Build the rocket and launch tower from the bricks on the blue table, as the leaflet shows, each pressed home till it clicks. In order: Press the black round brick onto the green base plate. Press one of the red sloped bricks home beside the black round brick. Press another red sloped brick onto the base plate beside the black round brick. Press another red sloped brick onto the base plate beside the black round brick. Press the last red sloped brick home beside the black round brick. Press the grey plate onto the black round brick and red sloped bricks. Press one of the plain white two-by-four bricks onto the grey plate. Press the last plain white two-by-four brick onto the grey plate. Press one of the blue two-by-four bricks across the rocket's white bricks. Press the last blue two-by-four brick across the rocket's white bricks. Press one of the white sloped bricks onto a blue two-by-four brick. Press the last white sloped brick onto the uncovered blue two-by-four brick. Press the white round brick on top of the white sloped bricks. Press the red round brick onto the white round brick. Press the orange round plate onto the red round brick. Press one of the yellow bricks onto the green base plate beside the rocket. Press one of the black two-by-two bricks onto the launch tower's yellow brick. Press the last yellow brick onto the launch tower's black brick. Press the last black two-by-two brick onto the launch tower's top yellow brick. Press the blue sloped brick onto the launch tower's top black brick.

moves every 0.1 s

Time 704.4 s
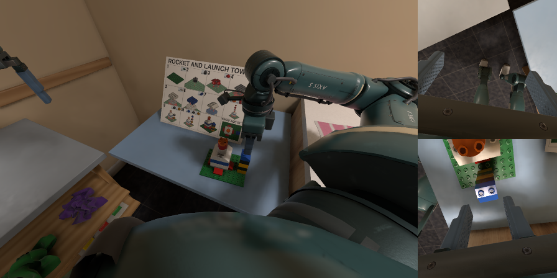C546 R531580321507600499530499595042e600541322 L390545319499600500587501550110e389511246 E470546

R499454500500500503521
R498463500501500504500
R498474500501500505500
R499487500
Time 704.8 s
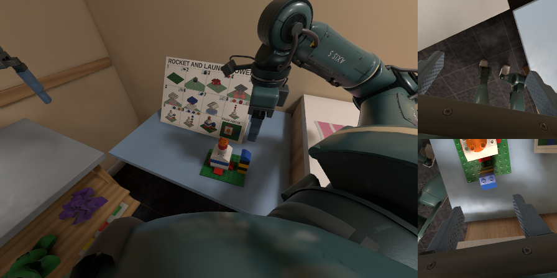C546 R531561321501600500530500595066e598537323 L390545319499600500587500550110e389511246 E470546

hold
hold
hold
hold
